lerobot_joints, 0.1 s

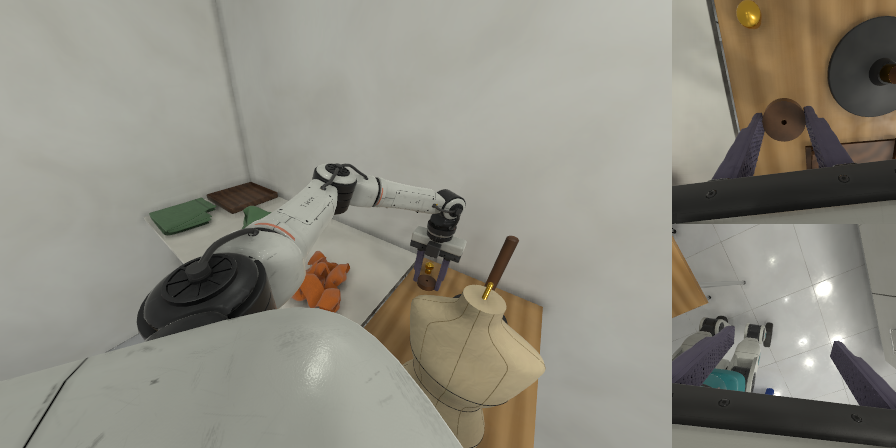R joints -15 130 44 111 134 -95 44, 345 -275 375, 0 0 -100, 0 -100 0, 128. L joints 93 56 -109 66 -82 75 -138, 533 464 73, 1 0 -100, 54 -84 0, 53. Torso joints 373. Base. Head 70 30. Camera 101 85 567, 29 81 -50, 94 -34 0
{"right_j1.pos": -15.4, "right_j2.pos": 129.6, "right_j3.pos": 44.0, "right_j4.pos": 110.9, "right_j5.pos": 133.9, "right_j6.pos": -94.8, "right_j7.pos": 43.8, "right_grip.pos": 100, "left_j1.pos": 93.1, "left_j2.pos": 56.2, "left_j3.pos": -108.5, "left_j4.pos": 66.3, "left_j5.pos": -82.1, "left_j6.pos": 75.4, "left_j7.pos": -138.3, "left_grip.pos": 41, "t1.pos": 373.0, "forward.pos": 0.0, "left.pos": 0.0, "turn_left.pos": 0.0, "pan.pos": 70.1, "tilt.pos": 30.1}

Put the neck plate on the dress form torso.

{"right_j1.pos": -15.4, "right_j2.pos": 129.6, "right_j3.pos": 44.0, "right_j4.pos": 110.9, "right_j5.pos": 133.9, "right_j6.pos": -94.8, "right_j7.pos": 43.8, "right_grip.pos": 100, "left_j1.pos": 99.8, "left_j2.pos": 59.3, "left_j3.pos": -109.6, "left_j4.pos": 75.8, "left_j5.pos": -82.3, "left_j6.pos": 80.3, "left_j7.pos": -129.7, "left_grip.pos": 33, "t1.pos": 372.6, "forward.pos": -0.3, "left.pos": 0.0, "turn_left.pos": 0.0, "pan.pos": 70.0, "tilt.pos": 30.1}
